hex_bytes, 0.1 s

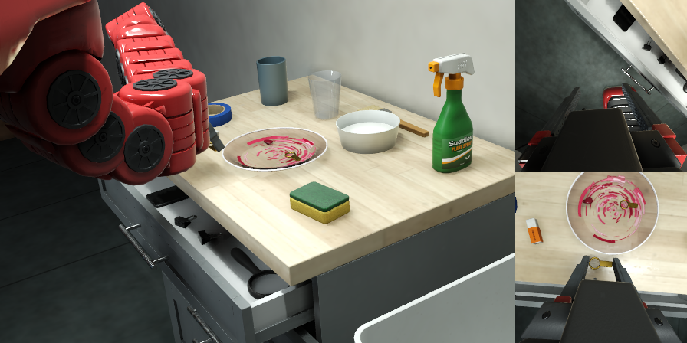R -144 519 1266, 35 91 21, 50 1 -87, 45. L -447 463 1298, 0 100 0, 96 0 -27, 80. Camera 730, -4 43 90, 100 10 0

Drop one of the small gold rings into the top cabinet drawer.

6FB8027DE7FE77F7FB8F4800801800800800800000
